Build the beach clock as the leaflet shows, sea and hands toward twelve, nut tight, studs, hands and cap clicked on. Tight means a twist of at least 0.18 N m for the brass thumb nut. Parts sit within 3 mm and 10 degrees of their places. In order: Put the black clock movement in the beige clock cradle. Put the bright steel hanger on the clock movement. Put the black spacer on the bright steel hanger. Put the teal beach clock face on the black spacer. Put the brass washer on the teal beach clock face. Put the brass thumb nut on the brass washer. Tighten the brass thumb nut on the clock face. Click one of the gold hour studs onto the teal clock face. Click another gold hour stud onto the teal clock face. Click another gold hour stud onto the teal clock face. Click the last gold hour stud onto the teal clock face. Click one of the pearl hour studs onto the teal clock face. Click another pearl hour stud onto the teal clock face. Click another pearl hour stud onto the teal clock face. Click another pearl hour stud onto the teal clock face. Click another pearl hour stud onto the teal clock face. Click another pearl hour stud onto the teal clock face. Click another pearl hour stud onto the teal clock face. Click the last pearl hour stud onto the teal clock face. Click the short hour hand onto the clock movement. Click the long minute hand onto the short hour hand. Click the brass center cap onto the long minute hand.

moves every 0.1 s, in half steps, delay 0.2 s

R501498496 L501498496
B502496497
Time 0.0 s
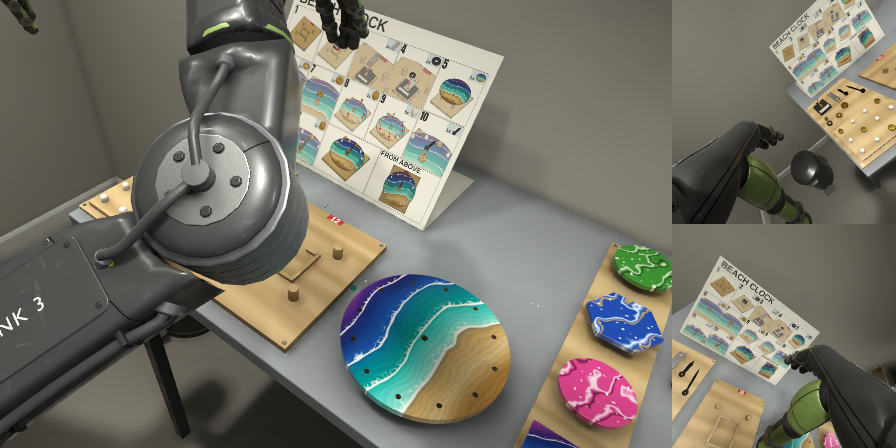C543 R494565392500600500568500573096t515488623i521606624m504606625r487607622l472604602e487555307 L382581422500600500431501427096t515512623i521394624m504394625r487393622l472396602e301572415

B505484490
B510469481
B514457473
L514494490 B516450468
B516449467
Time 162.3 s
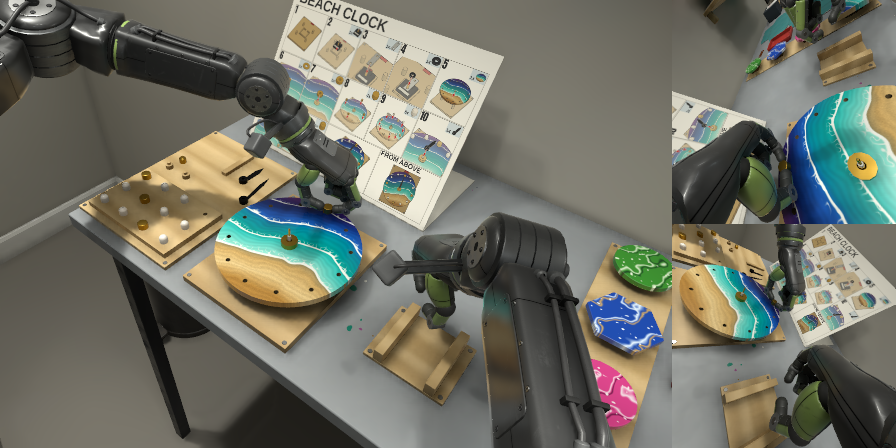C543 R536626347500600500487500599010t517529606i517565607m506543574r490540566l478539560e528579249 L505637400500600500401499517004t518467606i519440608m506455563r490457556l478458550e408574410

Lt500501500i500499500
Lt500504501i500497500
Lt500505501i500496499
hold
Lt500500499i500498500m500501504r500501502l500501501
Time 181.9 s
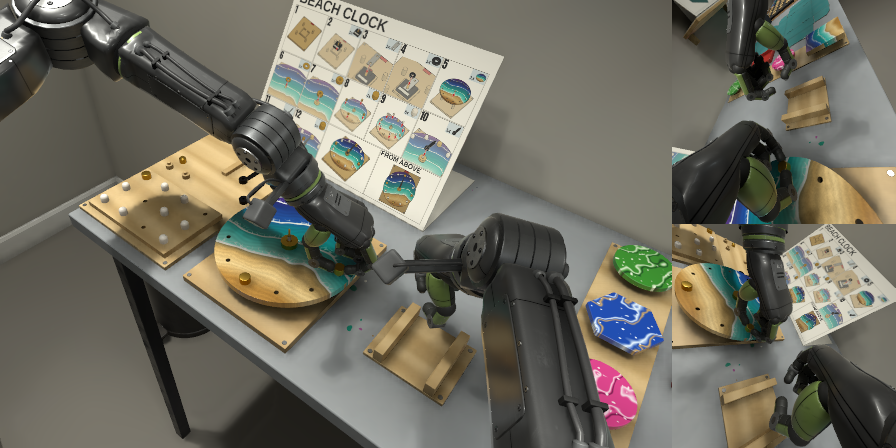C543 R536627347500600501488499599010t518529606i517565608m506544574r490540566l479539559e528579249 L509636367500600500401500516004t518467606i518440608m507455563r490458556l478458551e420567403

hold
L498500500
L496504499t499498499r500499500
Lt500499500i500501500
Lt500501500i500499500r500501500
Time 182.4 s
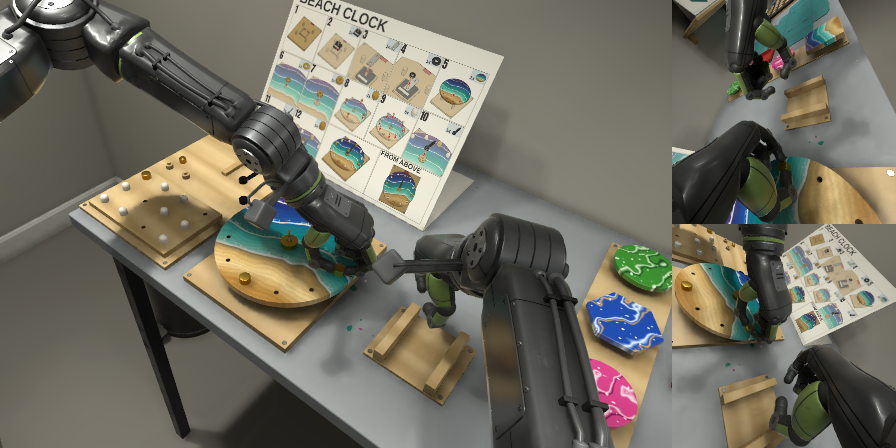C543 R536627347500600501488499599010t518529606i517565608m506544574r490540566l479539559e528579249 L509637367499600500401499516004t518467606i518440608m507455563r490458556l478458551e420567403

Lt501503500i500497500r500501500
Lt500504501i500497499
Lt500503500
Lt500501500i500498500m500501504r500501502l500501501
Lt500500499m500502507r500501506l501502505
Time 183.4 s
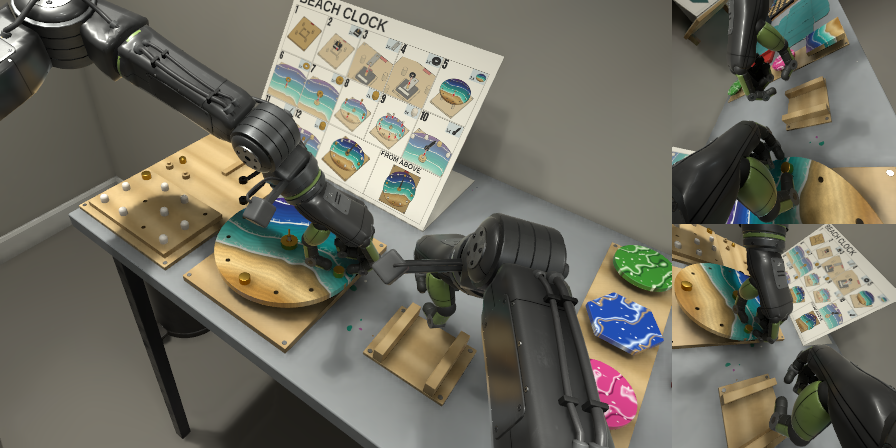C543 R537627347500600501488499599010t518529606i517565608m506544574r490540566l479539559e528579249 L509633367500600500401499516010t517471606i518435608m507457572r490459562l479460557e419565403

L429468549r500500502l501500501e422494532
L415488559r500500502e409506536
L411498562e401514532
L411498562e403518524
L411500560e400522518
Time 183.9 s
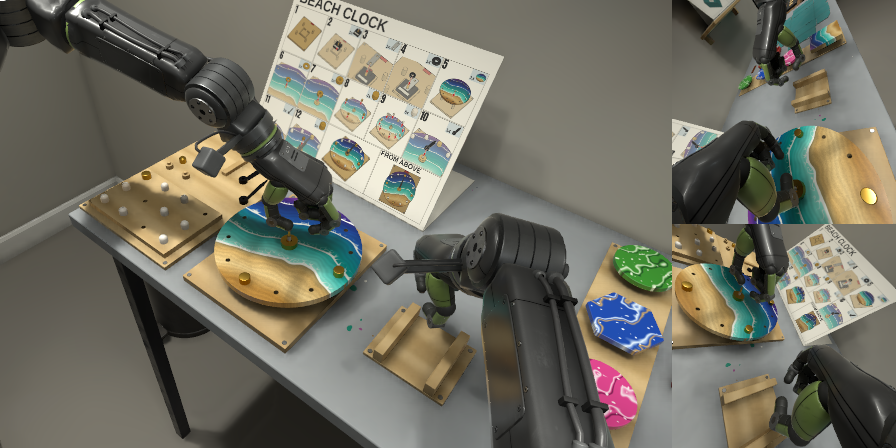C543 R536626347500600501488499599010t518529606i517565608m506544574r490540566l479539559e528579249 L490627380500600500401500516010t517471606i517435608m507457574r490459565l479461559e397564411

L413498561e403524510
L413498561
L411500560500498502500
L411498558
L413498559
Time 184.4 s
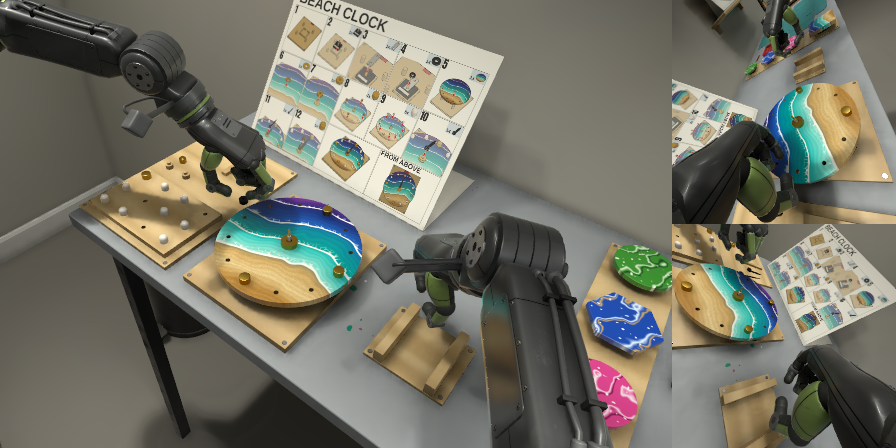C543 R536626347500600501488499599010t518529606i517565608m506544574r490540566l479539559e528579249 L466627397500600500401500516010t517471606i517435608m507457574r490459565l479461559e369572413

L413498559
L413498559
L413496559
L413498559
L418502555
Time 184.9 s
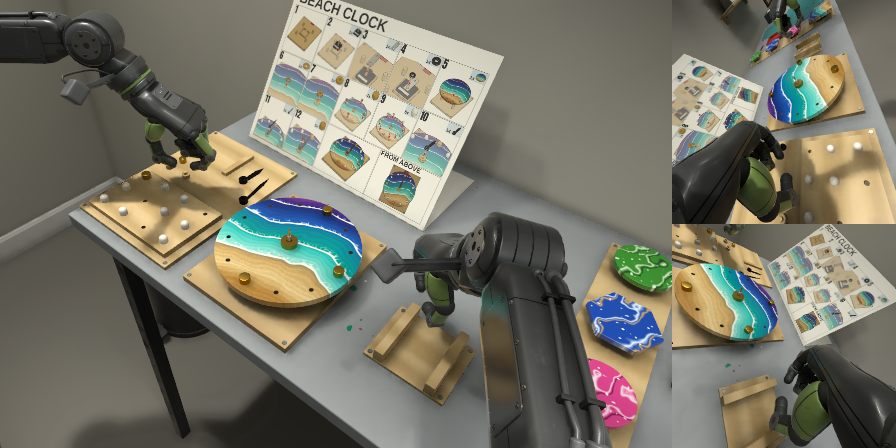C543 R536626347500600501488500599010t518529606i517565608m506544574r490540566l479539559e528579249 L442627414500600500401500515010t517471606i517435608m507457574r490459565l479461559e345582407

L427506551
L448522534
L471536517
L487538508
L496532501
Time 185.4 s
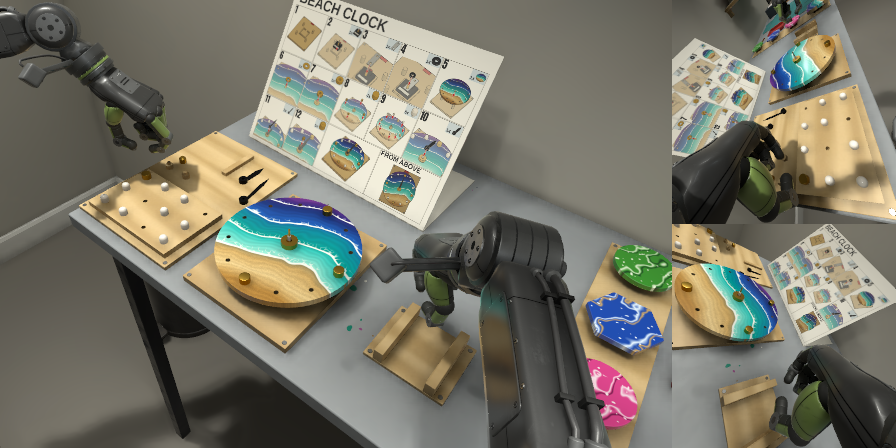C543 R536626347500600500488500599010t518529606i517565608m506544574r490540566l479539559e528579249 L426632425500600500401500515010t517471606i517435608m507457574r490459565l479461559e335588401

L498518498
hold
hold
hold
hold
L501496496
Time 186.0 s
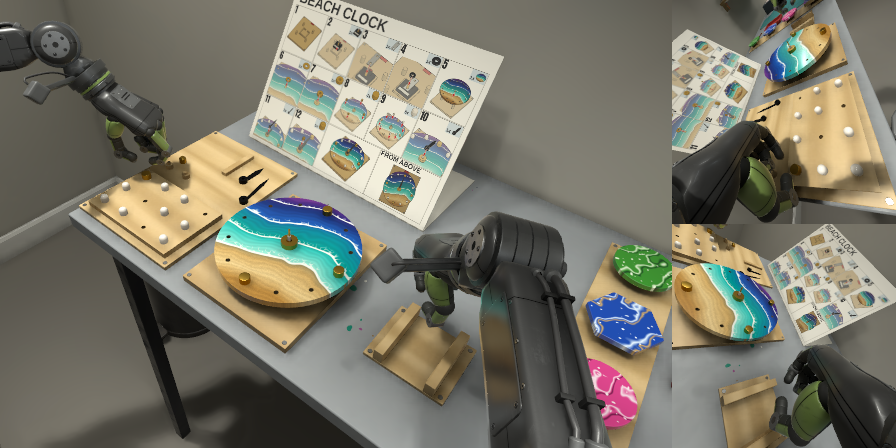C543 R536626347500600500488500599010t518529606i517565608m506544574r490540566l479539559e528579249 L425637426500600500401500515010t517471606i517435608m507457574r490459565l479461559e335589400

L503496494
hold
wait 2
L500508498
L499518496
L499522496
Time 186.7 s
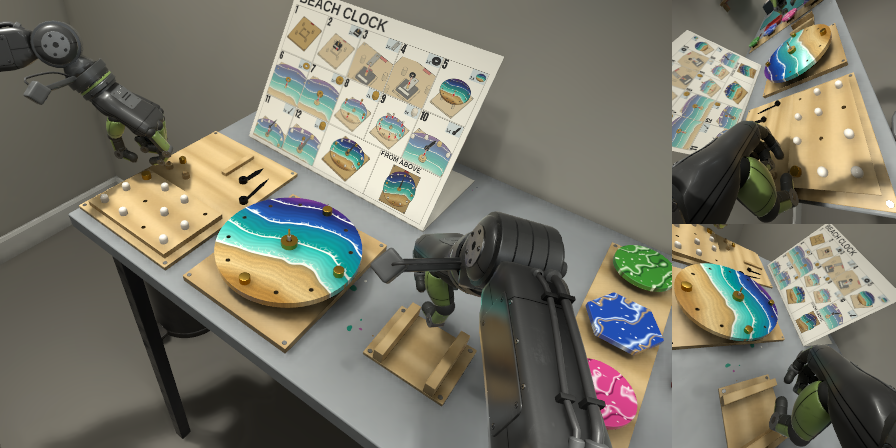C543 R536626347500600500488500599010t518529606i517565608m506544574r490540566l479539559e528579249 L425637426500600500401500515010t517471606i517435608m507457574r490459565l479461559e335588401

L498524498
L498520498
L500516498
L500508498
hold
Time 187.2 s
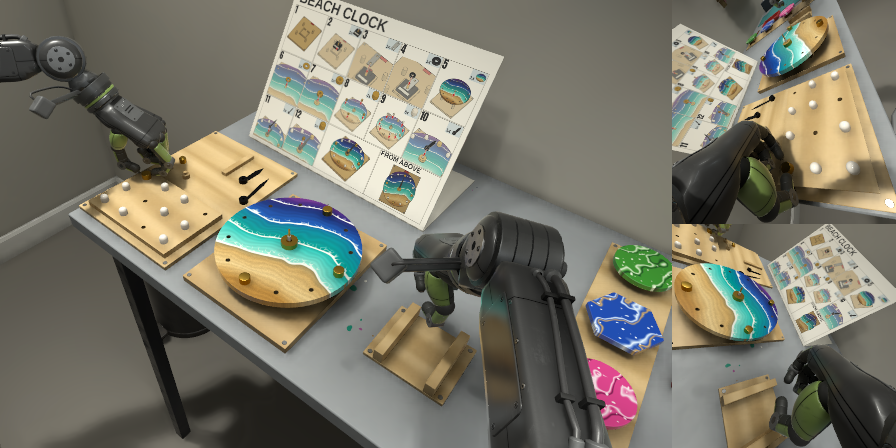C543 R536626347500600500488500599010t518529606i517565608m506544574r490540566l479539559e528579249 L425643425500600500401500515010t517471606i517435608m507457574r490459565l479461559e335589401

hold
Lt500495500i500505500
hold
Li500505500
Lt500501500i500505500
Lt500501499i500502499
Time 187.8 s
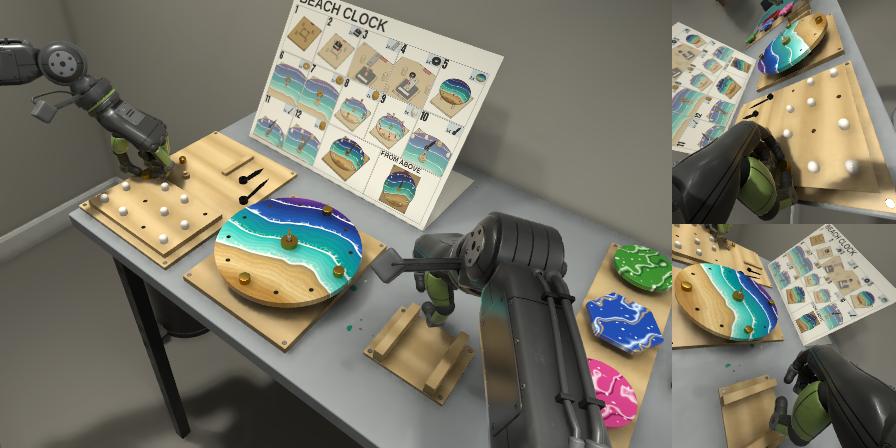C543 R536626347500600500488500599010t518529606i517565608m506544574r490540566l479539559e528579249 L425644425500600500401500515005t517467607i518439608m507457574r490459565l479461559e335589401

Lt501498498i501503498m500500497r500500498l500500498
L499488496t501496498r500500497
L501474496t501495498i501504498m500500497l500500497
L505452495m500500497r500500497
L510428491m500500497r500500497l501499498
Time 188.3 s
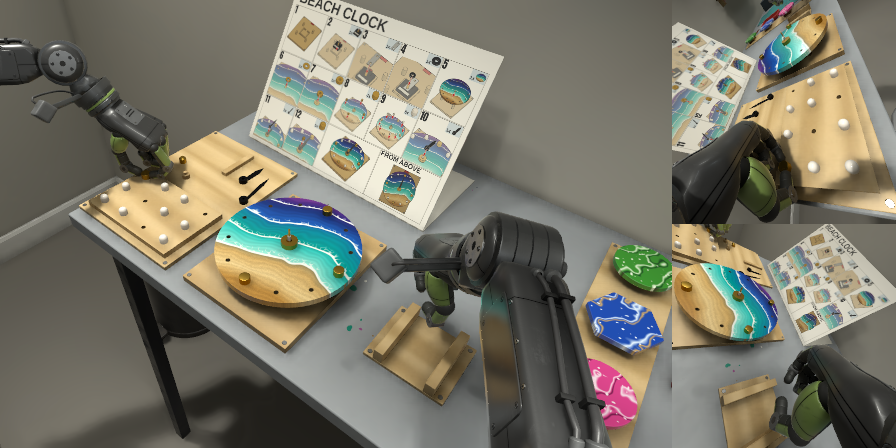C543 R536626348500600500488500599010t518529606i517565608m506544574r490540566l479539559e528579249 L425643425500600500401500515004t518467606i518440608m507457571r490459563l479461558e335589401

L530432479t500496499i501505498m500500497l501499498
L559458461m500500497r500500497l500499498
R493498503t500499500 L579482448e552470531
R482500511 L586494443i500505498m500500497r499499497l500500498e560464530
R464498524 L584498443e566460529
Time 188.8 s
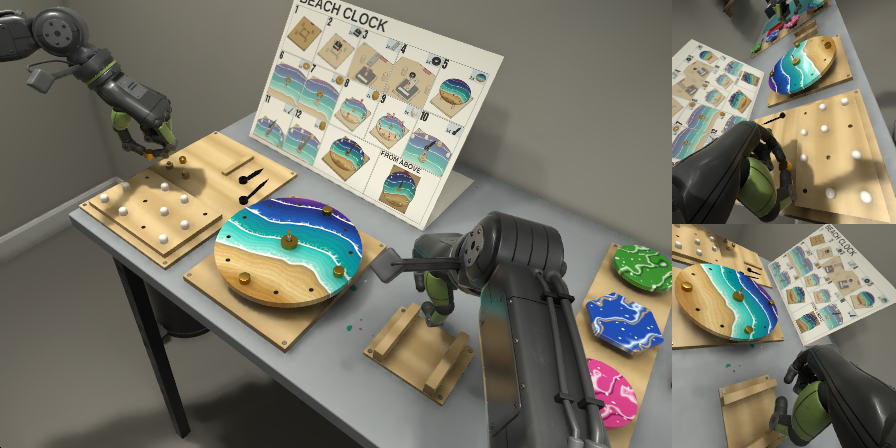C543 R536626347500600500489500599010t518529606i517565608m506544574r490540566l479539559e528579250 L435629420500600500401500515003t518467606i519441608m507457567r491459559l479460554e342584405

R445498536e497490532 L582498443m500499498l500499498e570464528
R431494547e495480544 L582496443500502498500e579466525
R424496552e493482554 L584498443m500499499r500499499e588466521
R427500551e491486555 L582498445
R431498547e489488553 L578498448
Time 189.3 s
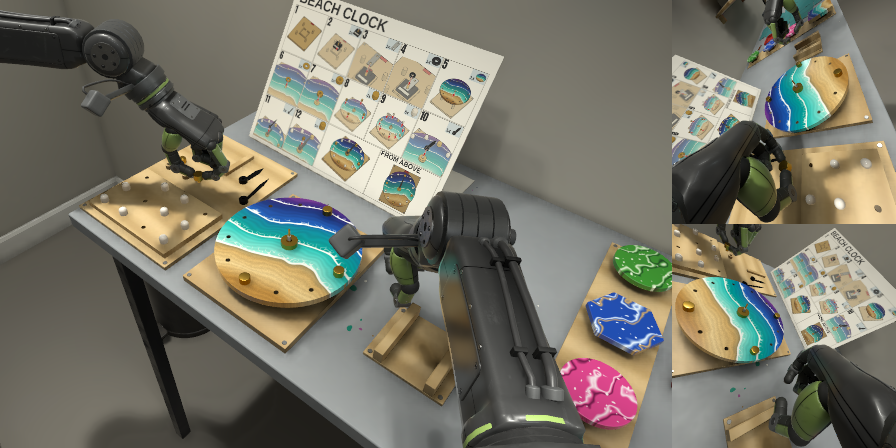C543 R523627357500600500488500599011t518528606i517565608m506544574r490540566l479539559e527575259 L458629404499600500401499516004t518467606i518441608m507456564r490459557l478459552e363574413

R450508532e491496541 L557504459
R473518514 L530514477
R491516503 L510516491
R498508500
hold
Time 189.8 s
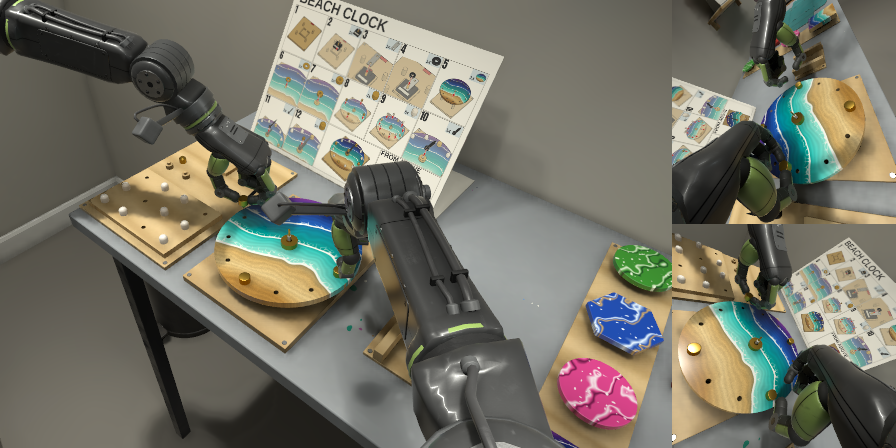C543 R510629367500600500489500599011t518528606i517565608m506544574r490540566l479539559e525575268 L473632395499600500401499516004t518467606i518441608m507455563r490458556l478458552e377570414

L498498498
hold
R499502496 L498502498
R501512494 L494510497
R501518496 L494516497
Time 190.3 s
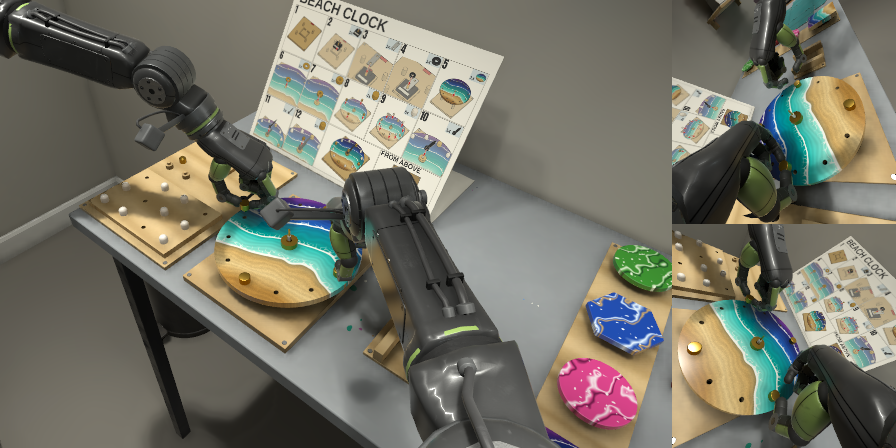C543 R510630367500600500489500599011t518528606i517565608m506544574r490540566l479539559e525575268 L473633395500600500401500516004t518467606i518441608m507455563r490458556l478458552e377571414

R501520496 L496516497
R501520496 L498510498
R501518496
R500510498
hold
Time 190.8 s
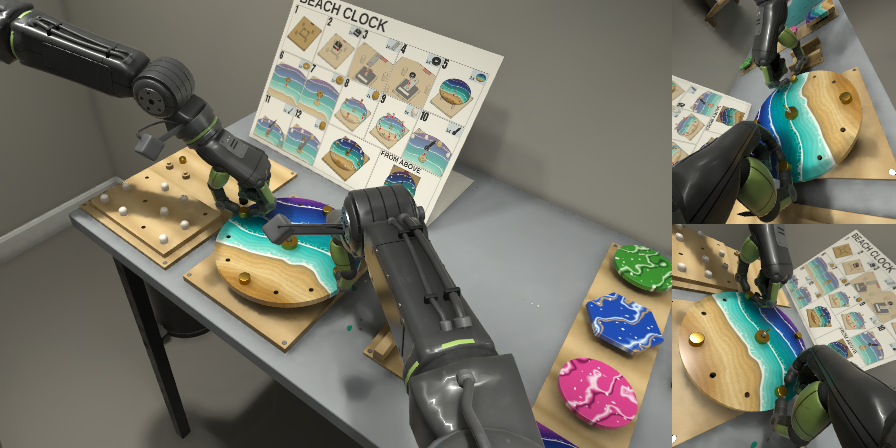C543 R510636367500600500488500599011t518528606i517565608m506544574r490540566l479539559e526578268 L472636395500600500401500516004t518467606i518441608m507455563r490458556l478458552e377572414

R498498498
Rt500505500i501495500
hold
Ri501495500
Ri500495500
Rt500498500i500499499
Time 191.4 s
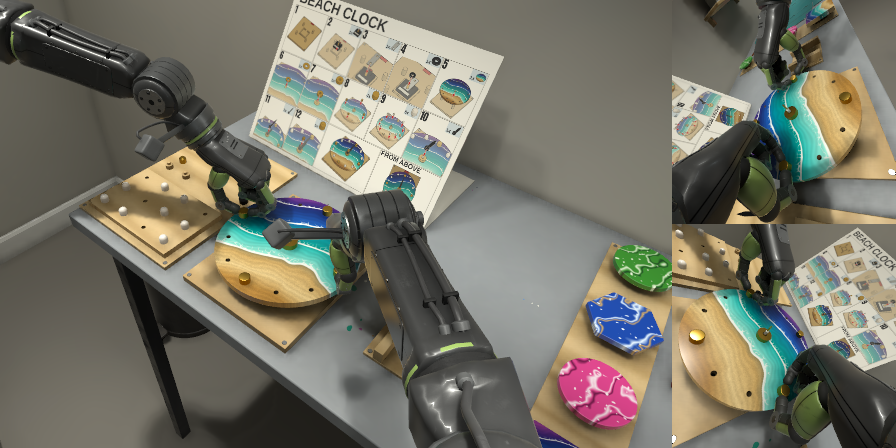C543 R510637367500600500489500599005t518532606i518561608m506544574r490540566l479539559e526578268 L472636395500600500401500516004t518467606i518441608m507455563r490458556l478458552e377572414

Rt500500499i500497498m500500498r500500499l500500499
Rt500503498i501496497m500500497r500500497l500500497
Rt500503498m500500497
Rt500504499i501495498m500500497r500500497
Ri501494498m500500497r500500497l501501498
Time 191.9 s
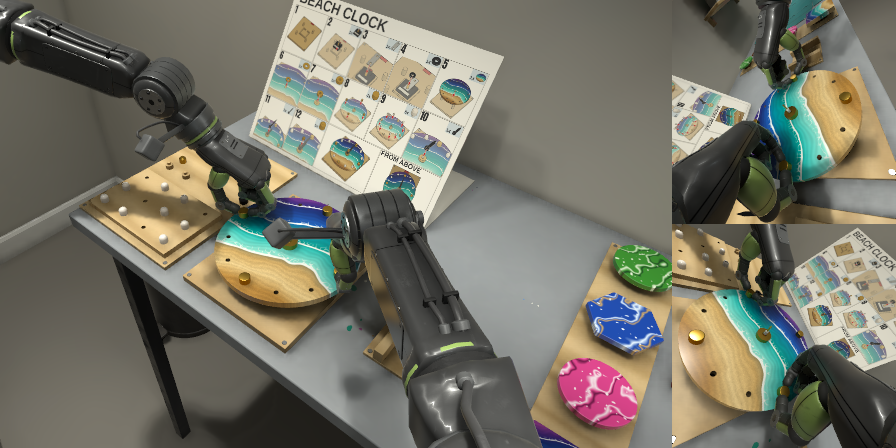C543 R510637367500600500489500599004t518532606i518560608m506544572r490540564l479540557e526578268 L472636395500600500401500516004t518467606i518441608m507455563r490458556l478458552e377572414

Rm500500497l501501498
Rm500500497r500500497l501501498
Rm500500497r500501497l500500498
hold
Rm500500497r500501497l500500498 L498498498
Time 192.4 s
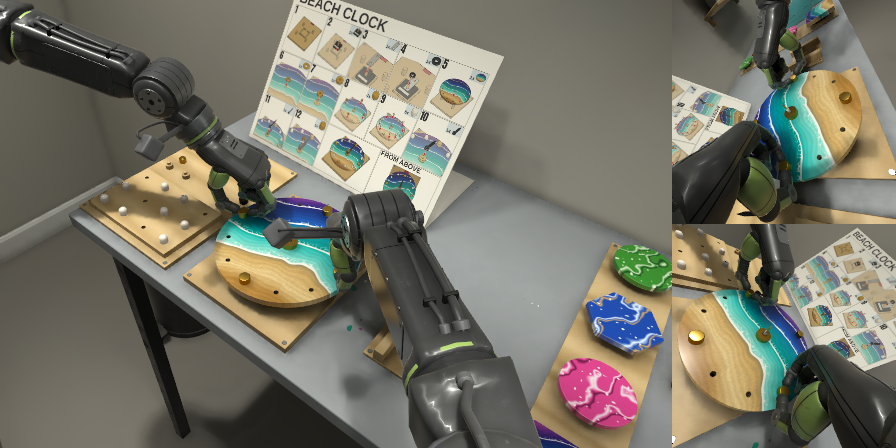C543 R510636367500600500489500599004t518533606i518560608m506544568r490540560l479541554e526578268 L472636395500600500401500516004t518467606i518441608m507455563r490458556l478458552e377572414

hold
hold
Rt501507496i502490494m500501499r500501500l500501500 Lt500492496i502509495m500500501r500499501
Rt501513493i503485490m500501500 L498500498t501486493i503515491
Rt502516491i504482488 L498502498t501483491i504517489r500499500
